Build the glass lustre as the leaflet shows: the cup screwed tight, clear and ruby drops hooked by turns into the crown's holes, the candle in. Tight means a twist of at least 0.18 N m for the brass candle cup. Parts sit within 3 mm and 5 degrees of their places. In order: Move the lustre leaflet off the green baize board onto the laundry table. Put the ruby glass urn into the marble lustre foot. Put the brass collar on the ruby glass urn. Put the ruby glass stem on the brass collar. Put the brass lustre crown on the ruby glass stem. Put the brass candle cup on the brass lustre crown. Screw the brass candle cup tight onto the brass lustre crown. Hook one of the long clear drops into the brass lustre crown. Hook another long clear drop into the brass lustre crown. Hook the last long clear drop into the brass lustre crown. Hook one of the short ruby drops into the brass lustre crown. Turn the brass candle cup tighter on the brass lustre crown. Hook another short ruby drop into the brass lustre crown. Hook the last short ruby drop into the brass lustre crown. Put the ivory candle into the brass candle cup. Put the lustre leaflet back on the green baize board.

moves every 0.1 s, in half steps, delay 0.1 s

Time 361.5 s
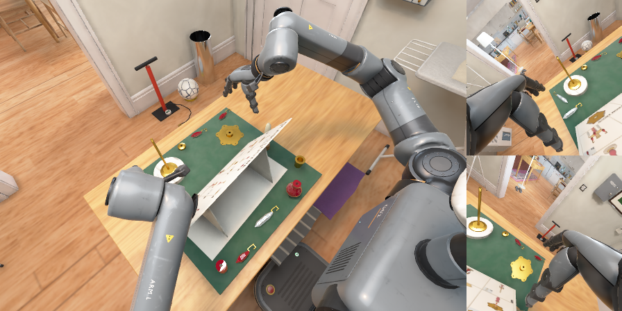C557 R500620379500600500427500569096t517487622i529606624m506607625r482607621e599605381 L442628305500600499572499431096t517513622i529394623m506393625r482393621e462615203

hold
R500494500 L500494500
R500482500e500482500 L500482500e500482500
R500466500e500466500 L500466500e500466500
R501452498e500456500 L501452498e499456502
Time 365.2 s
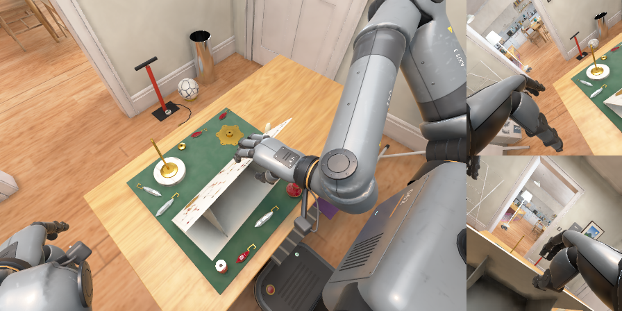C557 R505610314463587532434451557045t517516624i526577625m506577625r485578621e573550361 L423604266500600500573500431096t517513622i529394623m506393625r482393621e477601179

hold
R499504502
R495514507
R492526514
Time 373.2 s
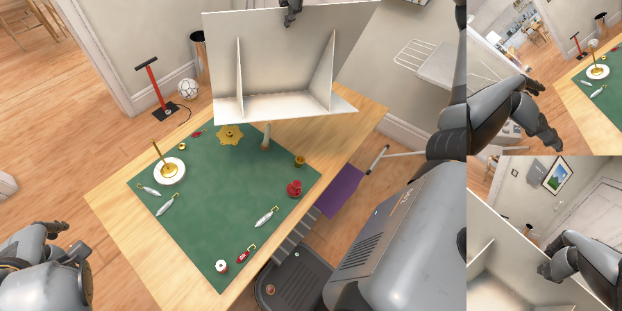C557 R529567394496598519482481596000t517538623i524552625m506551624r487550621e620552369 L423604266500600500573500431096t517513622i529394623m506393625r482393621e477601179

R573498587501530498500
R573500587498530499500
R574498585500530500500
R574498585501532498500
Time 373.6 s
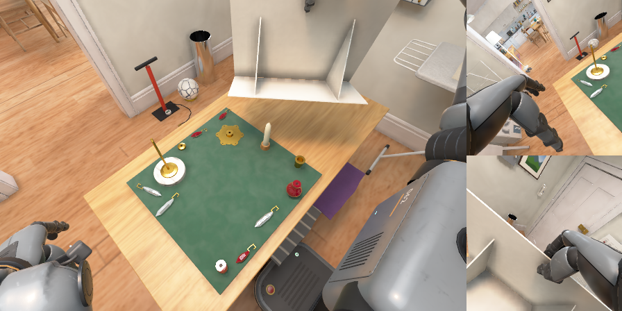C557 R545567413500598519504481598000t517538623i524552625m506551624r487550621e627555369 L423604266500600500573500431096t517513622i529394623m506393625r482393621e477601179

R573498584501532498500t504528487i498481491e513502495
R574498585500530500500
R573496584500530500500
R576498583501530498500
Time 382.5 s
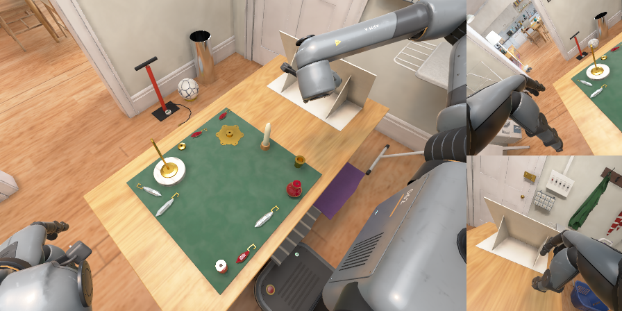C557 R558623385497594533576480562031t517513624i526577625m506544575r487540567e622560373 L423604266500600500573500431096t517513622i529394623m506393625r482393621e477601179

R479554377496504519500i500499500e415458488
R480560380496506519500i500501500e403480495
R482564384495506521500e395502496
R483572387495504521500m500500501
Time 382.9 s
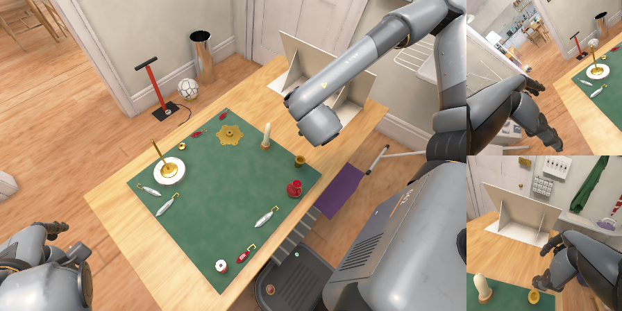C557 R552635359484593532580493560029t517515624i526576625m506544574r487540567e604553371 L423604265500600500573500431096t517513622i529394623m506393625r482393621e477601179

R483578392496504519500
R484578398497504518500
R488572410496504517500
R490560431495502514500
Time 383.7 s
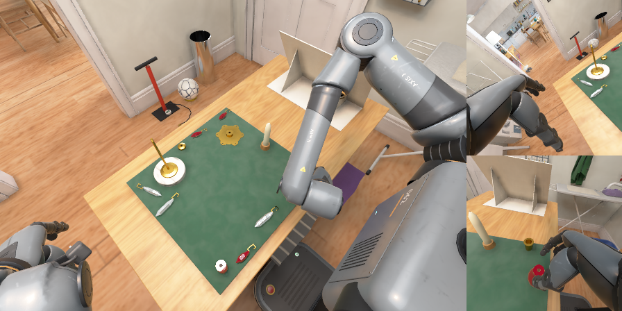C557 R547659328467589531582510557029t517515624i526577625m506544575r487540567e563568364 L423604266500600500573500431096t517513622i529394623m506393625r482393621e477601179

hold
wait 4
R500502500
hold
hold
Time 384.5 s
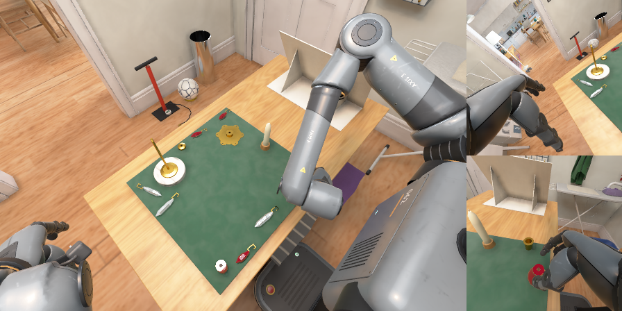C557 R547659328467589531582510557029t517515624i526577625m506544575r487540567e563568364 L423604266500600500573500431096t517513622i529394623m506393625r482393621e477601179

hold
R503512500
R503526500
R502534501
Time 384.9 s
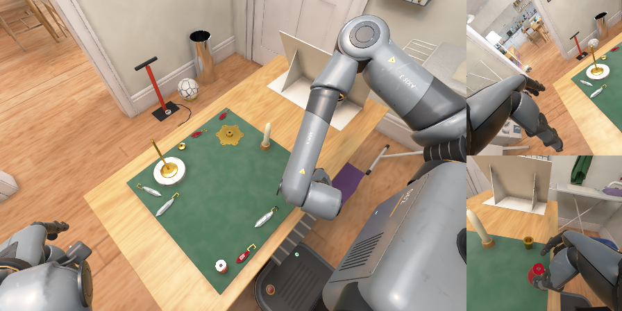C557 R547661328467589531582510556029t517515624i526577625m506544575r487540567e562569364 L423604266500600500573500431096t517513622i529394623m506393625r482393621e477601179

R500534503500500503500
R498530503
R498524503500500500500
R499514502
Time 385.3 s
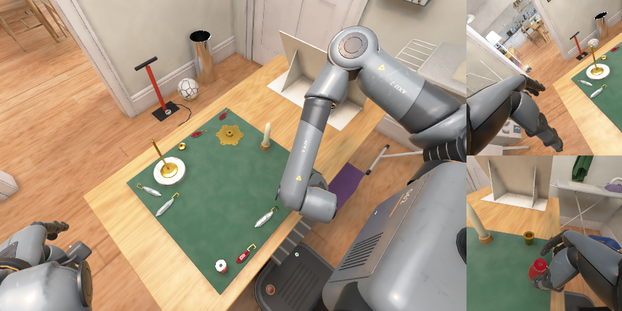C557 R547668328466589531582511556029t517515624i526577625m506544575r487540567e560574363 L423604266500600500573500431096t517513622i529394623m506393625r482393621e477601179

hold
hold
R500500500t500503500i500497500
Rt500505500i500495500
Rt500505500i500495500
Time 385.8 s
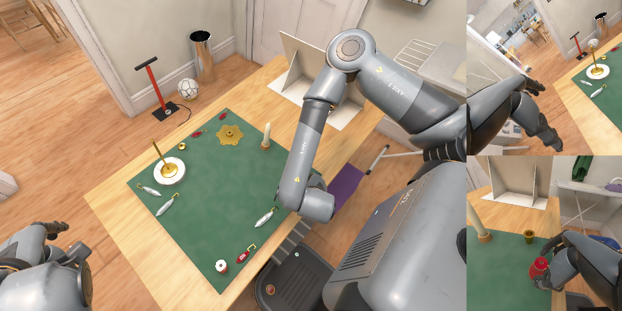C557 R547669329467589531582511556027t517517624i526576625m506544575r487540567e559575363 L423604266500600500573500431096t517513622i529394623m506393625r482393621e477601179

Rt500505500i500495500
Rt500505500i500495500
Rt500505500i500495500
Rt500505500i500495500
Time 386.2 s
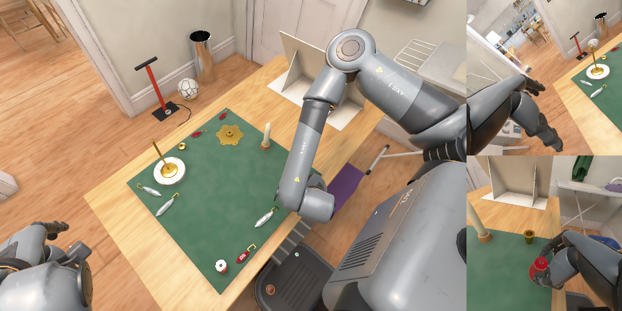C557 R547669329467589531582511556017t517523624i526569625m506544575r487540567e559575363 L423604266500600500573500431096t517513622i529394623m506393625r482393621e477601179

Rt500505500i500495500
Rt500505500i500495500
Rt500505500i500499500
Rt500505498i500495498m500500499
Rt500510497i499490497m500500497r500500497
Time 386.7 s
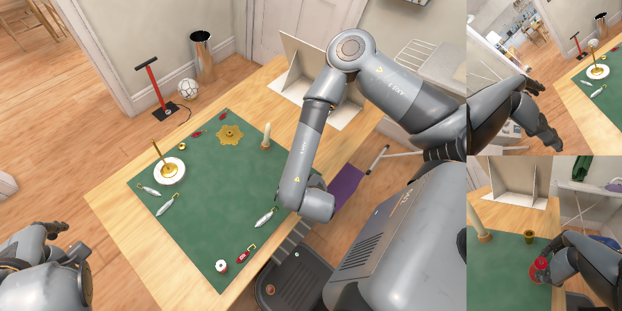C557 R547669329467589531582511556011t517527624i525565626m506544575r487540567e559575363 L423604266500600500573500431096t517513622i529394623m506393625r482393621e477601179

Rt501514496i499485495
Rm500500497r500500497
Rm500500497r500500497
Rt503514496m500500497r500500497
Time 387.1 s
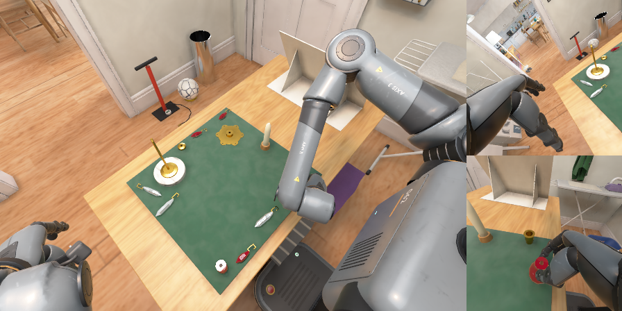C557 R547669329467589531582511556009t516528624i525564625m506544572r487540564e559575363 L423604266500600500573500431096t517513622i529394623m506393625r482393621e477601179

Rm500500497r500500497
hold
Rm500500497r500501497
R500496500
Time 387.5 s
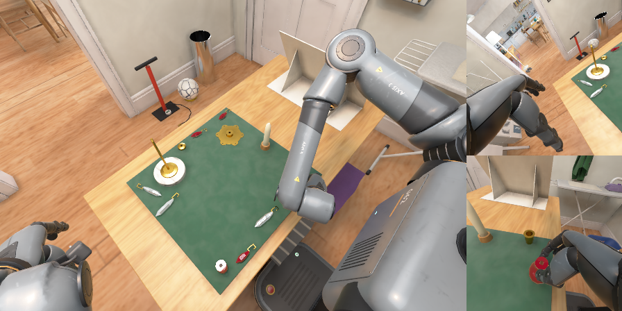C557 R547669329467589531582511556009t516529623i525564625m506544568r487540560e559575363 L423604266500600500573500431096t517513622i529394623m506393625r482393621e477601179

R500484500t503515496i499485495m500500497r500501498
R497468500i499484495m500500497r500501498
R478452507497496498500
R455438515491494496500m500501498r500501499
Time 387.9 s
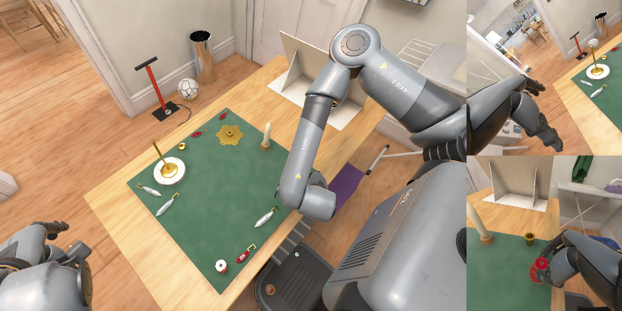C557 R546665329467589531582511557009t516529623i525563625m506544564r487542557e560573364 L423604266500600500573500431096t517513622i529394623m506393625r482393621e477601179

R429428523487490493500t504516496
R409424531486488492500
R401422532485486494500
R400422534485482494500
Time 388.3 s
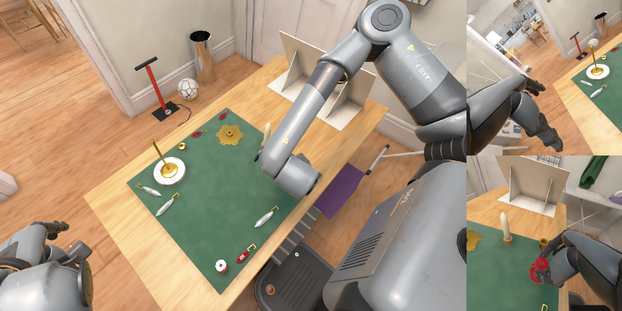C557 R530649334470593519578512562009t516529623i525563625m506545563r486543556e569563366 L423604266500600500573500431096t517513622i529394623m506393625r482393621e477601179

R401424535485480494500
R400424537485480497500e506478492
R399426538487476501500e497480488
R398430536489474502500
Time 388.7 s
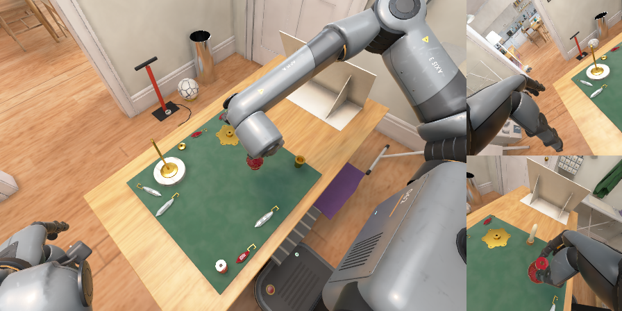C557 R508633341472596504569517570009t516529624i525564625m506545563r486543556e573558366 L423604266500600500573500431096t517513622i529394623m506393625r482393621e477601179

R396432536492472504500
R392438534494470508500
R391446533497466510500
R386452529501464513500
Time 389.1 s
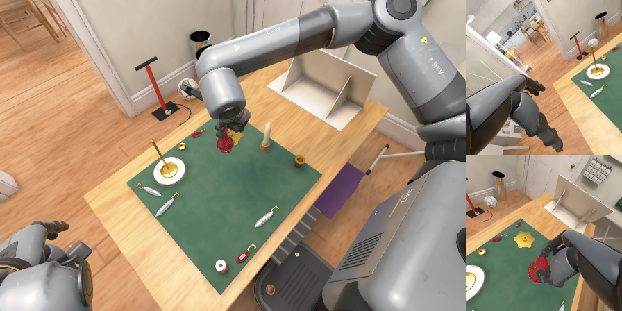C557 R485619348470595491552524582009t516529624i525564625m506545563r486543556e568556362 L423604266500600500573500431096t517513622i529394623m506393625r482393621e477601179

R383462522506462516500
R378472516509460519500
R375482509513458519500t505515495
R376490502518458520500
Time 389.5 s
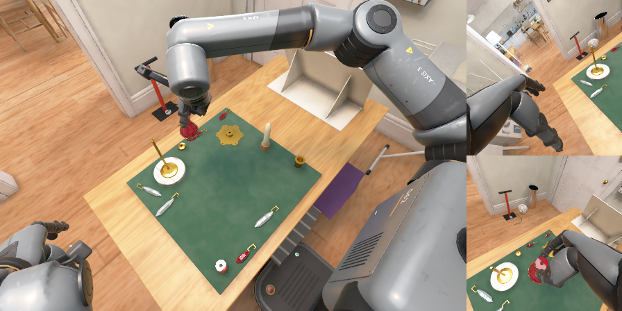C557 R459611353464592485524525594009t516529624i525564625m506545563r486543556e558559356 L423604266500600500573500431096t517513622i529394623m506393625r482393621e477601179

R387498496519464518500
R407502493518470516500
R434502492515478513500
R457502494510486510500
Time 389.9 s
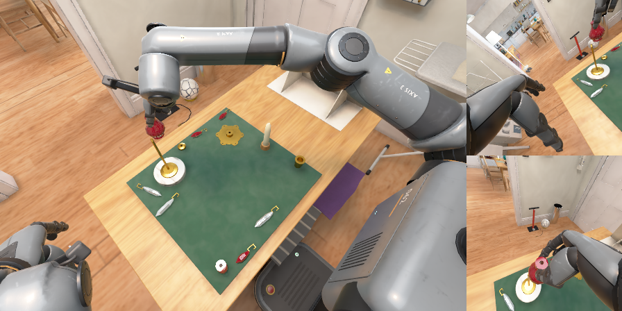C557 R436611352459590486497514599009t517529623i525564625m506545563r486543556e547565346 L422604266500600500573500431096t517513622i529394623m506393625r482393621e477601179

R480502498
R494502498502498504500
hold
hold
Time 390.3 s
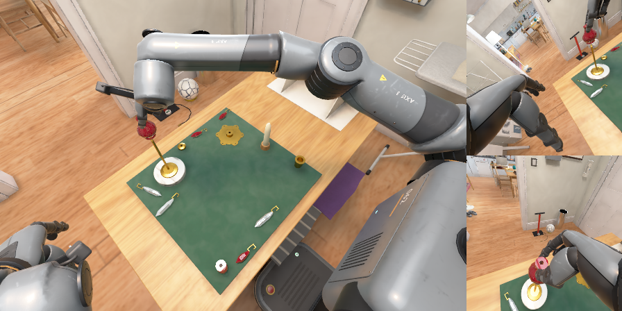C557 R432611352457589487492511599009t517529623i525564625m506545563r486543556e544567342 L423604266500600500573500431096t517513622i529394623m506393625r482393621e477601179

R501498498
hold
hold
hold
hold
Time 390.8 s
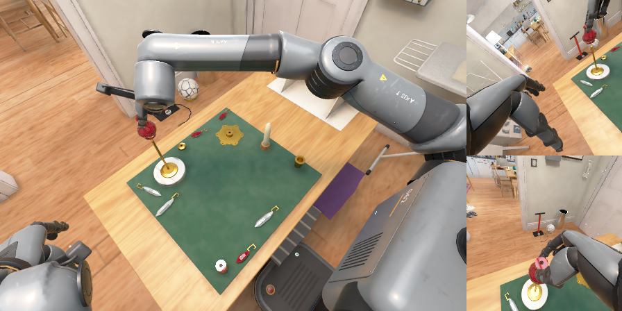C557 R432611352456589487492511599009t517529623i525564625m506545563r486543556e544567342 L423604266500600500573500431096t517513622i529394623m506393625r482393621e477601179

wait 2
R502500497
R502502494
R502506494
R502508494501500498500
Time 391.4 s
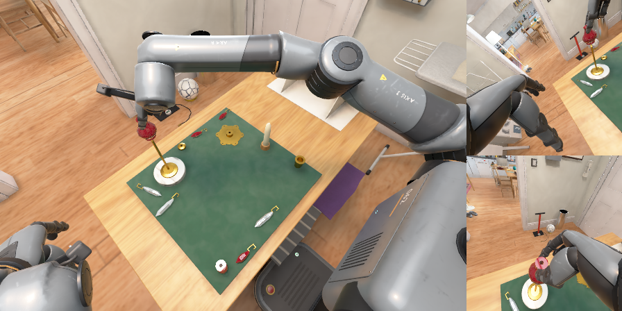C557 R432612351456589487492511599009t517529623i525564625m506545563r486543556e544567342 L423604266500600500573500431096t517513622i529394623m506393625r482393621e477601179

R501508496
R501508496
R501508498
R503508500
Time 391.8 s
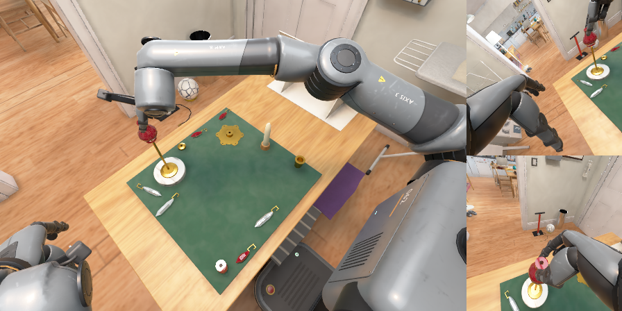C557 R432614350457589488492510599009t517529623i525564625m506545563r486543556e544568342 L423604266500600500573500431096t517513622i529394623m506393625r482393621e477601179

R502508501
R502498501
hold
R500500500500500500500
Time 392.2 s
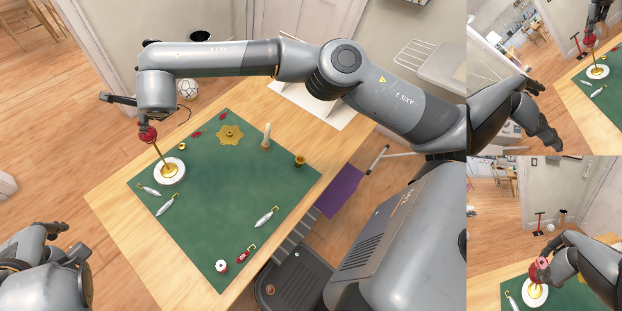C557 R432614350457589488492510599009t518528623i525564625m506545563r486543556e544568342 L423604265500600500573500431096t517513622i529394623m506393625r482393621e477601179

R500498500
hold
hold
R500494500
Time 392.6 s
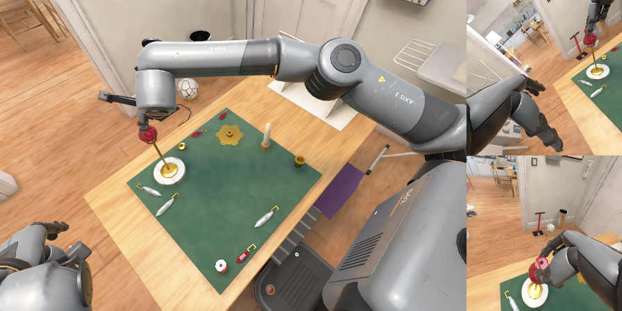C557 R432614350457589488492510599009t517528623i525564625m506545563r486543556e544568342 L423604266500600500573500431096t517513622i529394623m506393625r482393621e477601179

R499488502502500501500
R502488501
hold
R502496501
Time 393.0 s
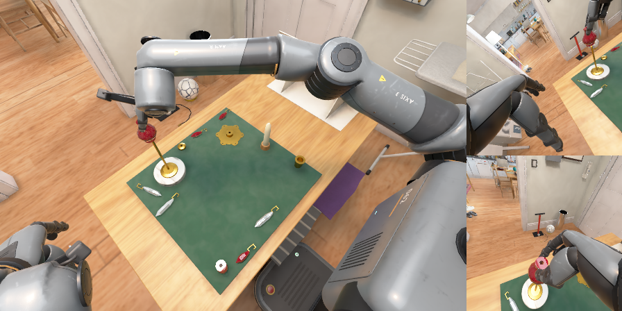C557 R432613350456589488492509599009t517528623i525564625m506545563r486543556e544567342 L422604266500600500573500431096t517513622i529394623m506393625r482393621e477601179

hold
hold
hold
R501500498
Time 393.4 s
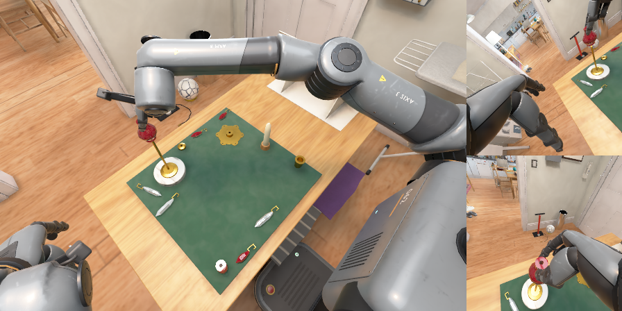C557 R432613351456589488492509599009t517528623i525564625m506545563r486543556e544567342 L422604266500600500573500431096t517513622i529394623m506393625r482393621e477601179

R501504498t503515497i499483494
R503508500502500501500
R503508500
R502508501
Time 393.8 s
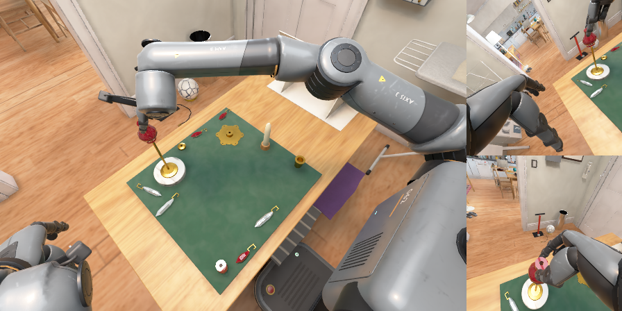C557 R432614350456589489492509599010t517528624i525563625m506545563r486543556e544568342 L423604266500600500573500431096t517513622i529394623m506393625r482393621e477601179

R500510500
R500498500
hold
hold
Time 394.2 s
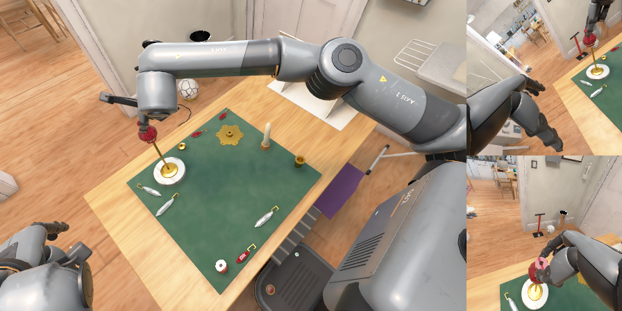C557 R432614350456589489492509599010t517528624i525563625m506545563r486543556e544568342 L423604265500600500573500431096t517513622i529394623m506393625r482393621e477601179

hold
hold
hold
R502488501
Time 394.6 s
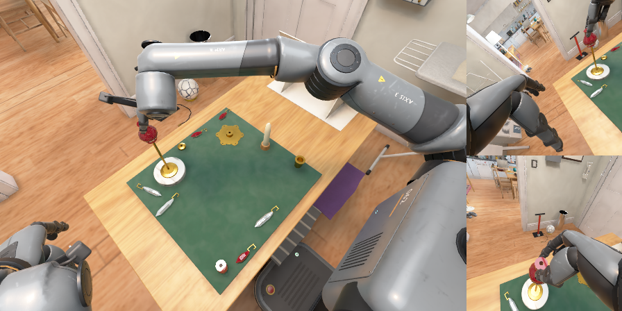C557 R432615350456589489492509599010t517528624i525563625m506545563r486543556e544568342 L423604266500600500573500431096t517513622i529394623m506393625r482393621e477601179

R502484501
R502486501
hold
hold
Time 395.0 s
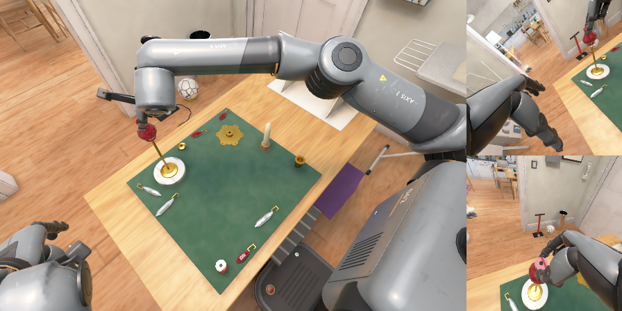C557 R432612351456589489492509599010t517528624i525563625m506545563r486543556e544567342 L422604266500600500573500431096t517513622i529394623m506393625r482393621e477601179

hold
Rt503516495i499485494
hold
hold
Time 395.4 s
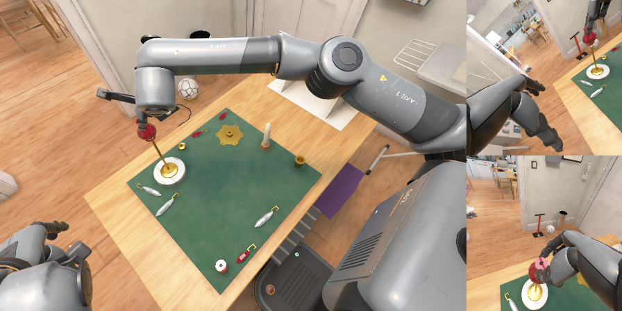C557 R432612351456589489492509599010t517528624i525563625m506545563r486543556e544567342 L423604266500600500573500431096t517513622i529394623m506393625r482393621e477601179

hold
hold
R503502500497500500500
R503508500494500498500
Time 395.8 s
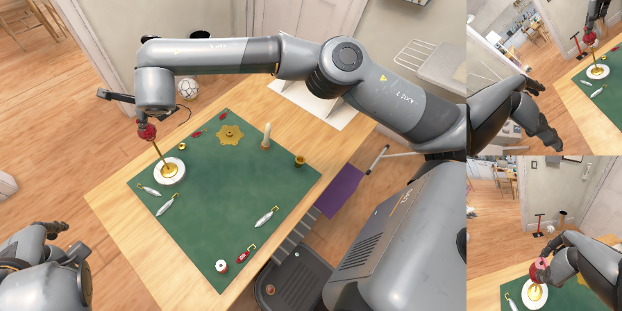C557 R432612351456589489492509599009t517528624i525563625m506545563r486543556e544567342 L423604266500600500573500431096t517513622i529394623m506393625r482393621e477601179

R502510501
R502508501
R501508498
R501508498
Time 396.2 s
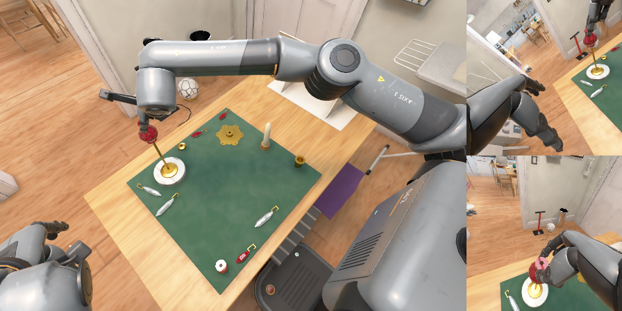C557 R432615351457589486492511599009t517528624i525563625m506545563r486543556e544568343 L423604266500600500573500431096t517513622i529394623m506393625r482393621e477601179

hold
hold
hold
R503514500
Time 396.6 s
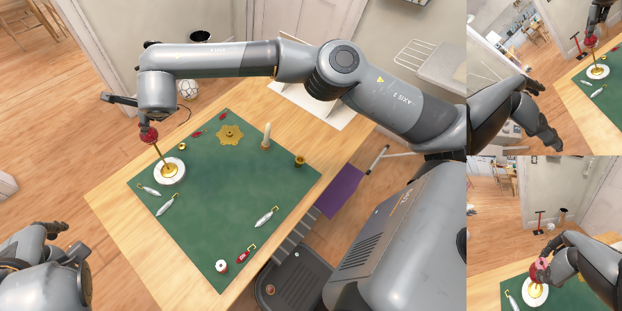C557 R432616350457589486492511599009t517528624i525563625m506545563r486543556e544569343 L423604266500600500573500431096t517513622i529394623m506393625r482393621e477601179

R503532500
R500550500499500502500
R500558500
R501564498
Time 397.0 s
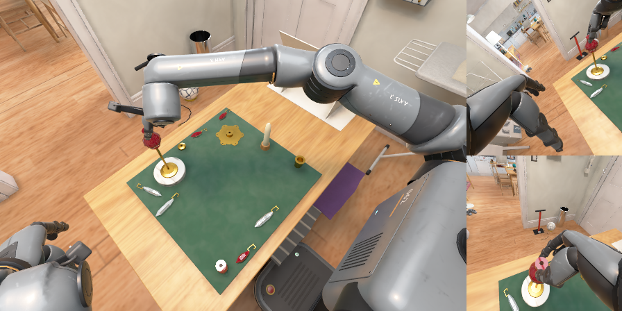C557 R432624351456589486492512599009t517528624i525563625m506545563r486543556e544571344 L423604266500600500573500431096t517513622i529394623m506393625r482393621e477601179

R501566498
R501566498
R503564500
R503564500
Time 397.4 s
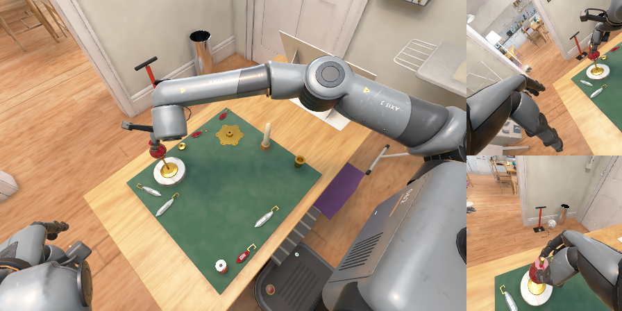C557 R432639350456589486492512599009t517528624i525563625m506545563r486543556e542578344 L423604266500600500573500431096t517513622i529394623m506393625r482393621e477601179

R503564500
R501566498
R501562498
R501548498
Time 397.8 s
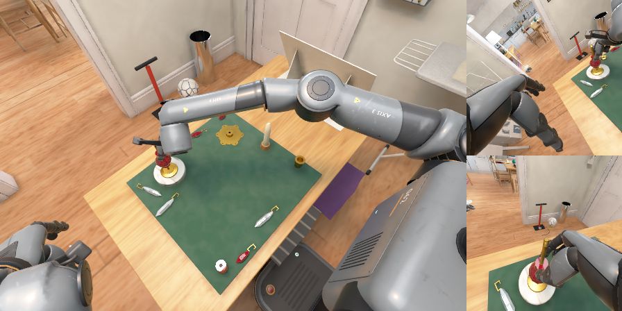C557 R432654350456589486492512599009t517528623i525563625m506545563r486543556e541585343 L423604266500600500573500431096t517513622i529394623m506393625r482393621e477601179

R501534498
R502522501
R503516500t503512497i499488496
Rt501504499i500496499
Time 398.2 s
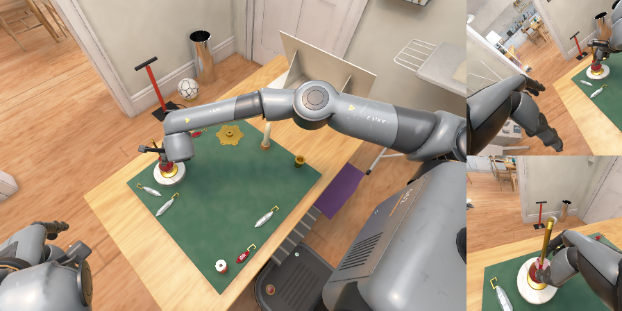C557 R432661350456589486492512599009t516528623i525563625m506545563r486543556e540590341 L423604266500600500573500431096t517513622i529394623m506393625r482393621e477601179

Rt500499500i500501500
Rt500499500i500501500
Rt500498500i500501500
Rt500498500i500502500
R500500500t500495500i500505500m500500502r500499502
Rm500499506r500499505
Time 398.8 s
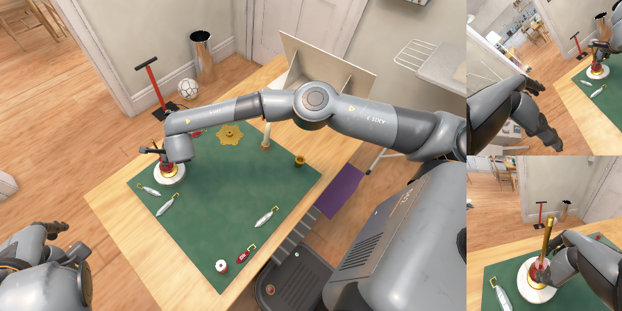C557 R432661350456589486492512599013t516526624i525566625m506545563r486543556e540590341 L423604266500600500573500431096t517513622i529394623m506393625r482393621e477601179

Rm500500506r500499505
Rm500500506r500499506
Rm500500505r500499505
Rm500499505r500499504
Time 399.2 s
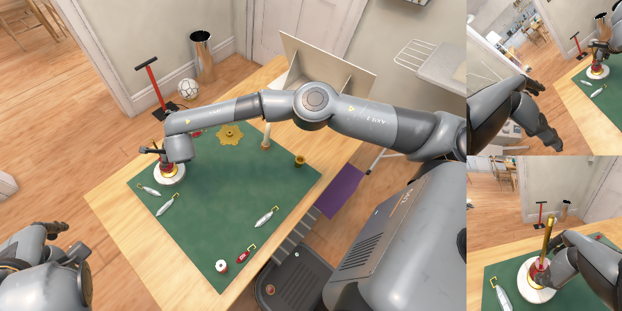C557 R432661350456589486492512599019t516522624i526571625m506545570r487541562e540591341 L423604266500600500573500431096t517513622i529394623m506393625r482393621e477601179

hold
Rr500500501
Rr500500501
R502498501t500498500i500502500
R510492503t501494500i501506500
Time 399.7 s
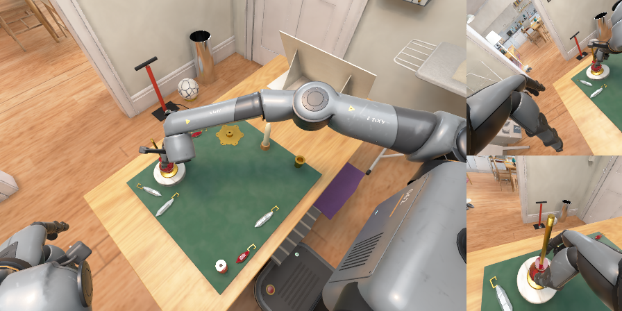C557 R432661350456589486492512599019t516522624i526571625m506544574r487540566e540591341 L423604266500600500573500431096t517513622i529394623m506393625r482393621e477601179

R521482505
R530474506t500496500
R537470507
R535472506498500499500
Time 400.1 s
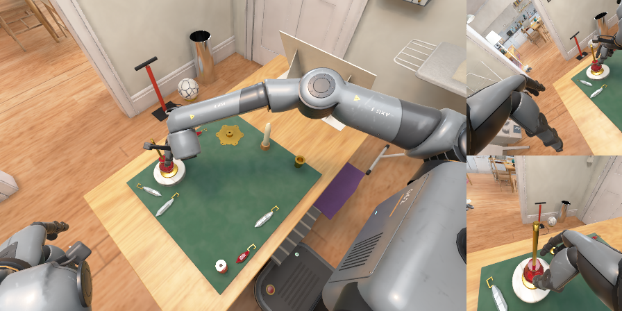C557 R437657351456589486492512599028t517516624i526577625m506544574r487540567e543586346 L423604266500600500573500431096t517513622i529394623m506393625r482393621e477601179

R527478504
R513488502
hold
hold
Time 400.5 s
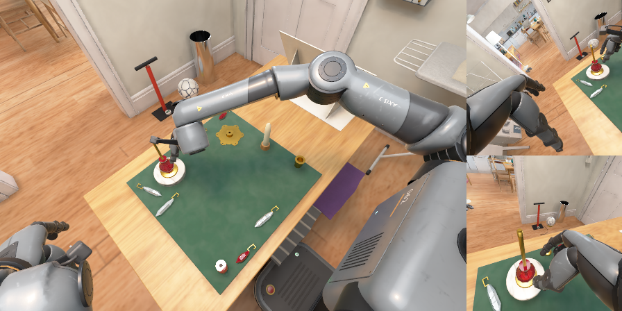C557 R442653352456589486492512599028t517516624i526577625m506544574r487540567e547580351 L423604266500600500573500431096t517513622i529394623m506393625r482393621e477601179

hold
hold
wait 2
R500498500e502502501 L500506500e500506500
Re503504502 L500514500e500514500
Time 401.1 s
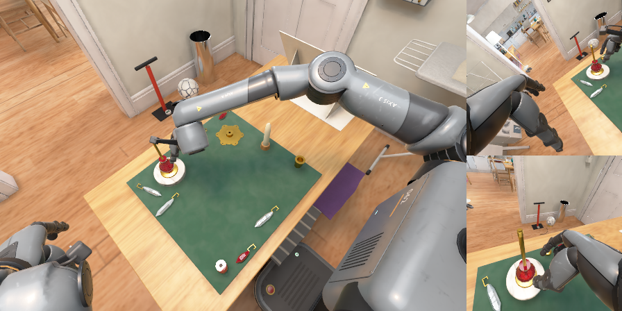C557 R442654352456589486492512599028t517516624i526577625m506544574r487540567e547580351 L423604266500600500573500431096t517513622i529394623m506393625r482393621e477601179

Re505508503 L500520500e497522500
Re505512503 L500524500e497526500
Re507516505 L500530500e498532499
Re506516502 L500534500e501534498
